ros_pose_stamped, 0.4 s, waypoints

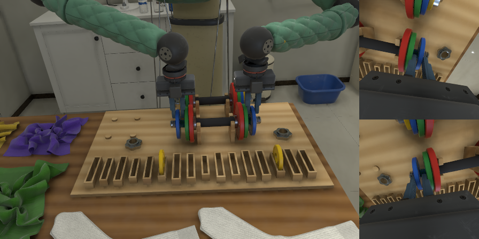R 713 162 115, 0 0 -100, -28 96 0, 16. L 650 380 117, 0 0 -100, -28 96 0, 16. Camera 1484 443 613, -79 -29 -54, -30 95 -7
right_pose: {position: {x: 0.7133, y: 0.1622, z: 0.1147}, orientation: {x: -0.139, y: 0.990, z: 0.000, w: 0.001}}
right_gripper: {position: 0.0161}
left_pose: {position: {x: 0.6498, y: 0.3800, z: 0.1166}, orientation: {x: -0.140, y: 0.990, z: 0.001, w: 0.000}}
left_gripper: {position: 0.0158}

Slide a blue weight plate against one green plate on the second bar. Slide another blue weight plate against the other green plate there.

right_pose: {position: {x: 0.7133, y: 0.1621, z: 0.1287}, orientation: {x: -0.139, y: 0.990, z: 0.002, w: 0.000}}
left_pose: {position: {x: 0.6498, y: 0.3800, z: 0.1306}, orientation: {x: -0.141, y: 0.990, z: -0.001, w: 0.000}}
left_gripper: {position: 0.0161}
